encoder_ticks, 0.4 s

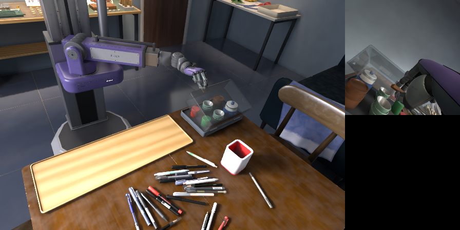R joints -53 90 48 -85 -52 87, 588 449 126, 75 3 -66, 66 2 75, 5, tips 15 36 122, 23 56 121, 6 55 122, -8 28 64, -17 31 56. Torso joints 429. Base. Camera 1216 -217 682, -61 47 -64, 54 84 10
1440,3069,48,1086,1461,3036,5,15,36,122,23,56,121,6,55,122,-8,28,64,-17,31,56,429,0,0,2048

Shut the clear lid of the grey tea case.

1419,2975,41,927,1432,3209,0,16,49,117,23,55,122,6,51,121,-8,29,63,-16,31,57,429,0,0,2048
